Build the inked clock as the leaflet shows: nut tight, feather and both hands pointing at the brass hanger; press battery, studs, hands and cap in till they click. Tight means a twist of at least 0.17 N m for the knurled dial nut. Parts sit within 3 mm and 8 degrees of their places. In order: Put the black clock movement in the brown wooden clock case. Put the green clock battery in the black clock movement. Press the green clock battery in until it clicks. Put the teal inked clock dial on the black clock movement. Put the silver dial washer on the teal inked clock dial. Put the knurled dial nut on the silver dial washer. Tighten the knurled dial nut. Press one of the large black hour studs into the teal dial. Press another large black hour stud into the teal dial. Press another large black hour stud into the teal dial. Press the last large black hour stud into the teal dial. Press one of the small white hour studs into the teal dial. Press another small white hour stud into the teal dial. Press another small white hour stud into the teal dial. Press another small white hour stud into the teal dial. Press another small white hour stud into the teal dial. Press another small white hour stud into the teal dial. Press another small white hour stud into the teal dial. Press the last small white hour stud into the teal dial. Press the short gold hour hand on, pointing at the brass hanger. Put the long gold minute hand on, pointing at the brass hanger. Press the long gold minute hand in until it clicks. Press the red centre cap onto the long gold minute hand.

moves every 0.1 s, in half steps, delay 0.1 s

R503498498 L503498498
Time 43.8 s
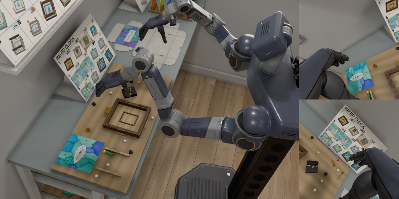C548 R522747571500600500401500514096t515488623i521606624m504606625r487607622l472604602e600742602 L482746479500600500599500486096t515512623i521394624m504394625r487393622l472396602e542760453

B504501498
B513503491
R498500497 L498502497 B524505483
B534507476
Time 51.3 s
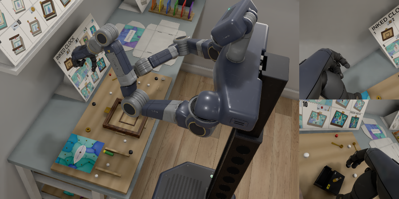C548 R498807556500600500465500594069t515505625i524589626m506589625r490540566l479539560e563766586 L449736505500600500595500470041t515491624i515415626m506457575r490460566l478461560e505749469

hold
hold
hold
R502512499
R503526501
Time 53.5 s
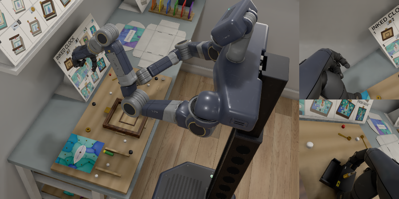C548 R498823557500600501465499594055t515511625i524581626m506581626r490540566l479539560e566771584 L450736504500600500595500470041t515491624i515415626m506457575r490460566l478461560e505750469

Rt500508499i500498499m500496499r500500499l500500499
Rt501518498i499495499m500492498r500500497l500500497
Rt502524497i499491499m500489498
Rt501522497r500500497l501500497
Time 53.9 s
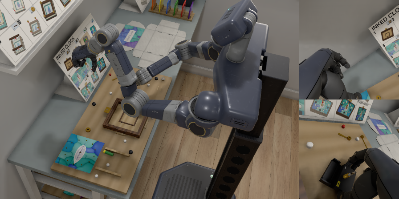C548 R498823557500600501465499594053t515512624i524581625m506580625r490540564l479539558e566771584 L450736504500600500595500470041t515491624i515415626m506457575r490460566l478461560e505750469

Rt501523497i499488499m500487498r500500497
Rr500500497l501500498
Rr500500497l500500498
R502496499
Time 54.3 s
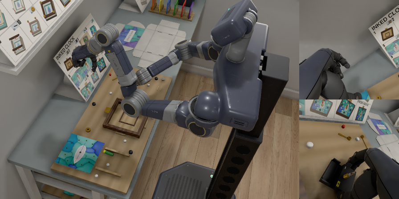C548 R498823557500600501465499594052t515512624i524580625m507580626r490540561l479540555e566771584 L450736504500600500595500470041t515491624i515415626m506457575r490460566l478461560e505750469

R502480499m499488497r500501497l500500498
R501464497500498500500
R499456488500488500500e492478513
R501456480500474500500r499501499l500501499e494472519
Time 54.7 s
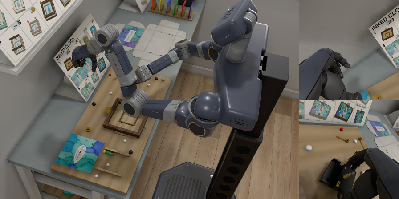C548 R498818556500600501463500593052t515512624i524580625m506579625r491541558l479540553e565770584 L450736504500600500595500470041t515491624i515415626m506457575r490460566l478461560e505750469

R499470474500462500500e504478519
R498488470500456500500e510482518
R497496468500452500500r500501499l500501499e513482518
R497498468500452500500e514484520
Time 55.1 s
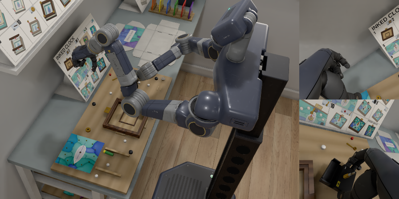C548 R498813551500600501437500578052t515512624i524580625m506579625r490541557l478541552e566765588 L450736504500600500595500470041t515491624i515415626m506457575r490460566l478461560e505749469

R497498468500452500500e513484518
R499498467500452500500e513482518
R499498467498454501500e510478518
R498498470498454501500
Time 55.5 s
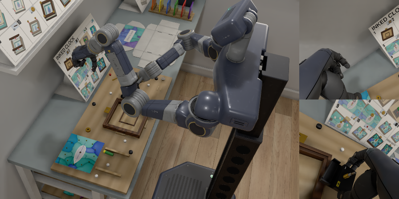C548 R497813544500600501413500550052t515512624i524580625m506579625r490542556l478541551e568761592 L450736504500600500595500470041t515491624i515415626m506457575r490460566l478461560e505749469

R498498470500452500500
R497498468500452500500
R497498468498454501500e502472513
R499498467498454501500e496468512
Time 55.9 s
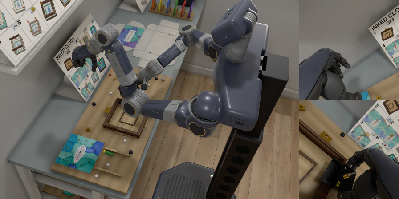C548 R496813537500600501401500515052t515512624i524580625m506579625r490542556l478541551e570756596 L450736504500600500595500470041t515491624i515415626m506457575r490460566l478461560e505749469

R499498467500452500500e492468510
R497500468500452500500e488466508
R496498469500454500500e482460505
R497498468500454500500e478458503
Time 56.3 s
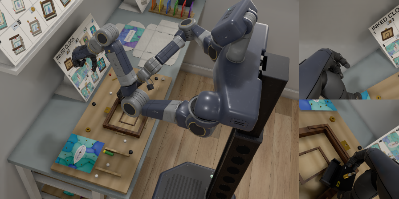C548 R495813530500600501402500479052t515512624i524580625m506579625r490542556l478541551e568748598 L450736504500600500595500470041t515491624i515415626m506457575r490460566l478461560e505749469

R500500468500452500500e473454499
R499498467497452499500e467450494
R497498468497452499500e463450489
R497498468500452500500e464458486
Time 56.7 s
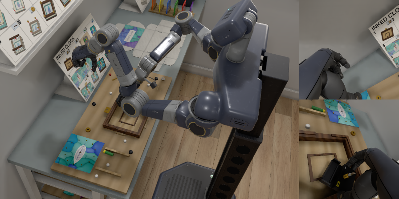C548 R494813523500600500417500445052t515512624i524580625m506579625r490542556l478541551e562738598 L450736504500600500595500470041t515491624i515415626m506457575r490460566l478461560e505750469

R498498470501454502500e465478481
R497498468501454502500
R499500467500452500500
R499500467497452499500
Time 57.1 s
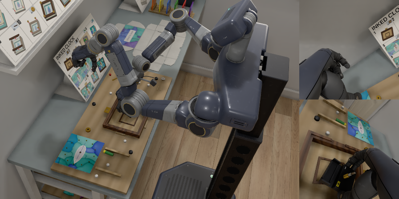C548 R493813517500600501441500419052t515512624i524580625m506579625r490542556l478541551e555733594 L450736504500600500595500470041t515491624i515415626m506457575r490460566l478461560e505750469

R501504470500456500500
R500510476500464500500
R501520484500478500500e485524481
R502524492500490500500
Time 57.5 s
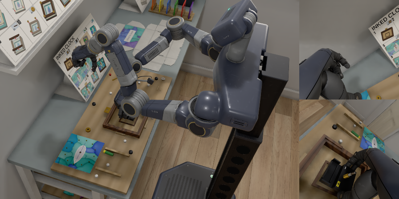C548 R493815511500600499468500405052t515512624i524580625m506579625r490542556l478541551e552742590 L450736504500600500595500470041t515491624i515415626m506457575r490460566l478461560e505749469

R501516497
hold
hold
hold
R503508501
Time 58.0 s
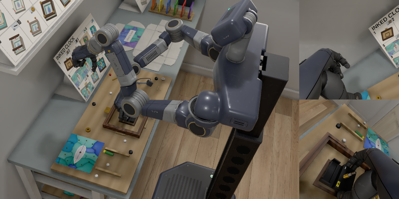C548 R493818510500600500470500405052t515512624i524580625m506579625r490542556l478541551e551744588 L450736504500600500595500470041t515491624i515415626m506457575r490460566l478461560e505750469

R504516502
R503516501500502500500
R502512499
R502508499
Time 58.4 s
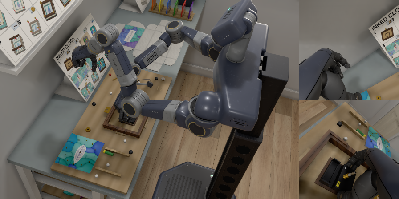C548 R493820511500600500470500405052t515512624i524580625m506579625r490542556l478541551e551746588 L450736504500600500595500470041t515491624i515415626m506457575r490460566l478461560e505750469

hold
hold
hold
R502504496
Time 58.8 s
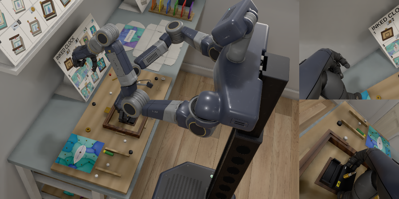C548 R493821511500600500469500405052t515512624i524579625m506579625r490542556l478541551e551746588 L450736504500600500595500470041t515491624i515415626m506457575r490460566l478461560e505750469

R501502494
R504502495
R507500495
R509498499
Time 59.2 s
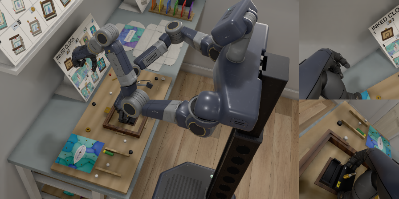C548 R493821510500600500469500405052t515512625i524579625m506579625r490542556l478541551e551746588 L450736504500600500595500470041t515491624i515415626m506457575r490460566l478461560e505750469

R506498501
R504498502
R502498506
R499500506
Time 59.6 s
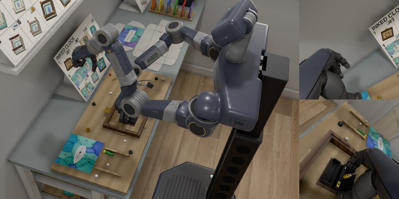C548 R494821511500600499469500405052t515512625i524579625m506579625r490542556l478541551e551746588 L450736504500600500595500470041t515491624i515415626m506457575r490460566l478461560e505749469

R496500505
R496500505 L502498499
R497500502501500502500
R496498501
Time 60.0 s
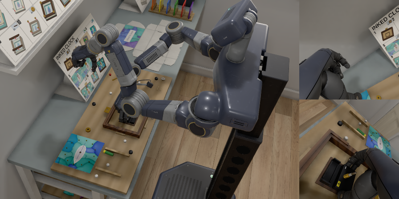C548 R493821511500600499470499405052t515513625i524580626m506580625r490542556l478541551e552747588 L450736504500600500595500470041t515491624i515415626m506457575r490460566l478461560e505749469

R497498499
R499498496
R500498493
R503498493
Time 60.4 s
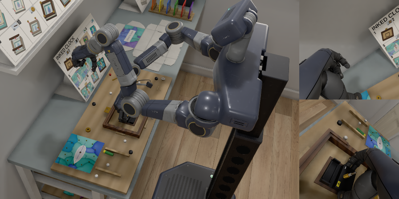C548 R493821511500600500470500405052t515512625i524580626m506580625r490542556l478541551e551747588 L450736504500600500595500470041t515491624i515415626m506457575r490460566l478461560e505749469

hold
R507500495
R508500497e497496499
R504498499
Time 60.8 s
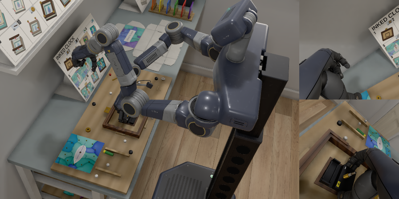C548 R493821510500600500470500405052t515512625i524580626m506580625r490542556l478541551e551747588 L450736504500600500595500470041t515491624i515415626m506457575r490460566l478461560e505749469

R501498502
R501500502
R503504501
hold
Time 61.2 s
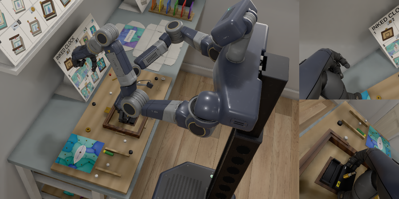C548 R493821511500600500470500405052t515512625i524580626m506580625r490542556l478541551e551746588 L450736504500600500595500470041t515491624i515415626m506457575r490460566l478461560e505749469

hold
Rt502518498i499492499m500491498r500501500 L508514490t500497500i500503500
Rt501506500i500497500m500497500 L512530479t500494500m500500499r500500499
Rt500499500i500501500m500501500r500499500 L519546467500502500500t501484499i501513499m500500497r500499498l501500498
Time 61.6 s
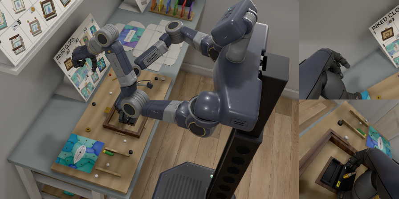C548 R493821511500600500470500405053t515512625i524580626m506580625r490542556l478541551e551746588 L450737504500600500595500470040t515491624i515415626m506457575r490460566l478461560e505751468

Rt500498500i500502500m500502500r500499500 L523560460t500496500i500503500m500499500r500499500l501500500
R502496499t500497500i500503500m500503500 L527574452t499505500i499497500m500500501r500500501
R502492499t500496500i500504500m500504500 L530580448500502500500t499508500i499494500l500500501
R502478499t500496500i500505500m500505500r500500503l500500503 L530582445t500505500
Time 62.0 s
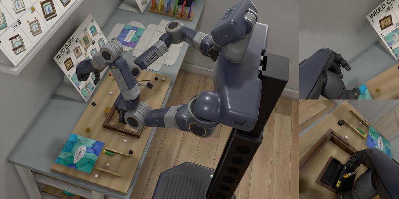C548 R493821511500600500470500405058t515510625i524583626m506583626r490542556l478541551e551746588 L455750495500600500595500469030t515484624i515421626m506456574r490460566l479461560e509765463

R502464499r500499504l500499503 L531582447500502500500
R503450501500502500500r500499507l501498506e497470507 L531582447
R505440507500506500500e505462514 L531582447499502498500
R513442530500518500500r500500504l500500503e524454527 L528582446
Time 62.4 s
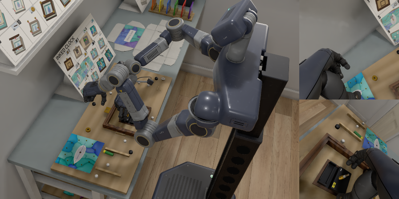C548 R493814511500600500469500405066t515506625i524587626m506587626r490541561l478540555e551742590 L461769484499600500595501468036t515488624i515418625m506457574r490460566l479461560e521782453

R524454552500532500500l500500502 L530582448500502500500
R532474570500544500500r500500502 L532582448500502500500
R537490581500550500500e577454544 L532582448
R539498588500552500500e577452537 L530582448500502500500
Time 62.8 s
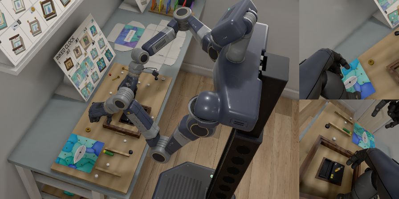C548 R497804522499600500448500414067t515506625i524588626m506588626r490541565l479539559e562731598 L468787472500600500594500466036t515489624i515418625m506457574r490460566l479461560e538795443

R539500588499554498500e579452530 L528580449
R538500586499554498500e579464523 L526572453500502500500
R538500586500554500500 L523562460500502500500
R538500586500554500500 L517546471
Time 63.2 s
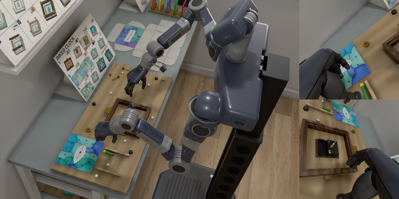C548 R506804542500600499418499442067t515506625i524588626m506588626r490541566l479539559e580721605 L474805461500600500594500465036t515489624i515418625m506457574r490460566l479461560e557800435

R536502584502554499500 L510530483
R531510573502546499500 L504516492
R525518558500536500500
R514526531502522499500 L501500497
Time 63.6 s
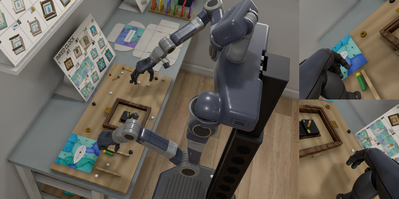C548 R513805560499600500402499478067t515506625i524588626m506588626r490541566l479539559e599725607 L476812457500600500593500464036t515489624i515418625m506457574r490460566l479461560e564801433

R504526509
R502516499
hold
hold
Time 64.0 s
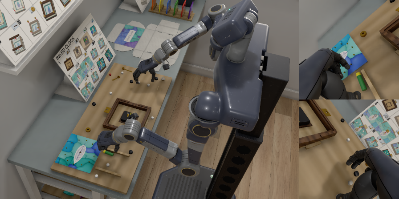C548 R515810564500600500401500488067t515506625i524588626m506588626r490541566l479539559e604732607 L476813457500600500594500465036t515489624i515418625m506457574r490460566l479461560e564801433

hold
L500516500500502500500
L501534502
L501540502500502500500
